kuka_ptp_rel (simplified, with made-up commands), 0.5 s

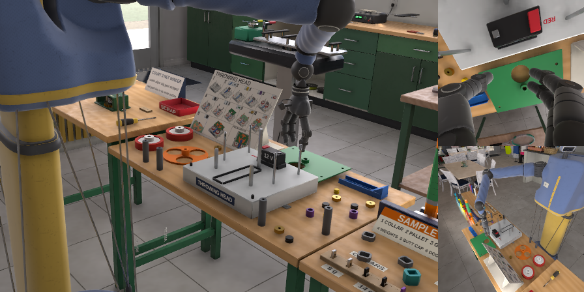R joints 84 43 -108 98 -69 -7 69, 741 -281 898, -1 -1 -100, 26 96 -1, 72, tips 0 -48 177, 15 46 178, -15 46 178. Torso joints 870. Base. Camera -515 -1518 1548, 55 75 -36, 81 -58 3

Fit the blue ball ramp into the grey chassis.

PTP_REL {A1 -2.42, A2 -1.42, A3 2.85, A4 -12.35, A5 -0.02, A6 2.43, A7 9.33}
GRIP(67.2)
SET_thumb({thumb_x 0.0, thumb_y 1.8, thumb_z -0.5})
SET_index({index_x 0.0, index_y -1.1, index_z -0.5})
SET_middle({middle_x 0.0, middle_y -1.4, middle_z -0.4})
